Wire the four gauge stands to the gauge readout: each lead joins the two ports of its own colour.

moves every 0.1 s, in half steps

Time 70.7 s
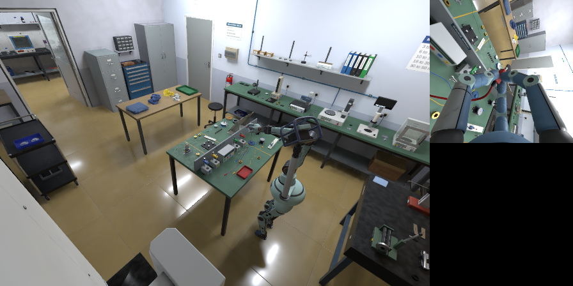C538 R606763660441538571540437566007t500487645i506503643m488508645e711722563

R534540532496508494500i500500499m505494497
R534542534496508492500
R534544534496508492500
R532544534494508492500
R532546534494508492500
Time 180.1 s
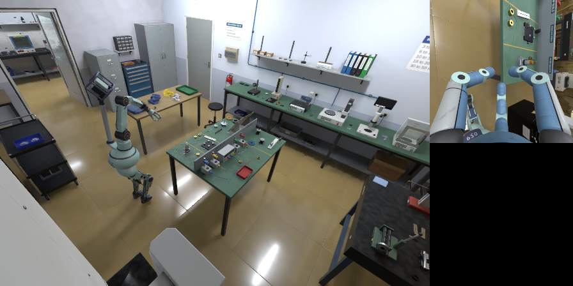C538 R347815771571570495529464411029t500478646i520512647m481511647e279725702

B527516426
B526515430
B525515432
B524514434
B522514438
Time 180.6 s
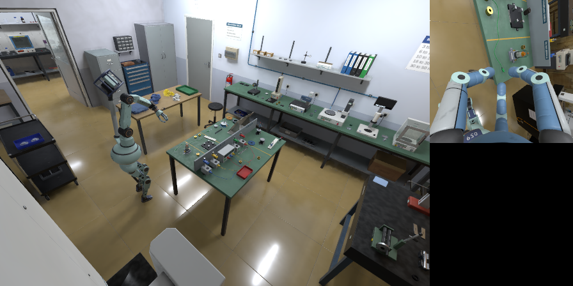C538 R369815764568570479508464407029t500478646i520512647m481511647e287725714

B521513442
B519512447
B517510453
B515509457
B514509461
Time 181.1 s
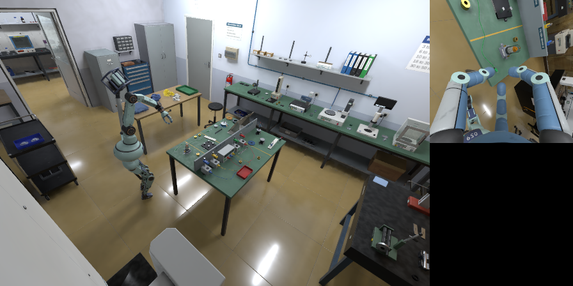C538 R386815754562570465488464407029t500478646i520512647m481511647e295725722

B512508466
B510507472
B508505477
B507504482
B505503487
